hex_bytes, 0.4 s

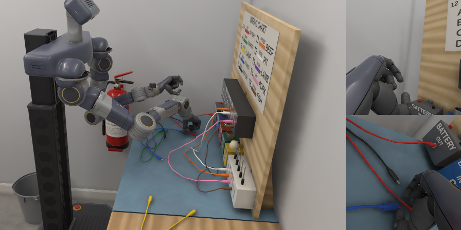R 137 784 1509, 0 100 1, 65 -1 76, 13, tips 17 26 107, 17 65 108, 7 43 74, -10 40 64, -22 40 58. L 88 562 1584, 94 34 7, -19 69 -70, 11, tips 18 -28 106, 18 -66 108, 6 -44 75, -10 -40 66, -21 -39 60. Base. Camera 786, 3 41 91, 100 -7 0

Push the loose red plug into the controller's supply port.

7F980A586800800800E397FC82A7F280080080080080080080080080D80C7F280F800800800800800800E13800800800800800800800800800800800800800800800800800800
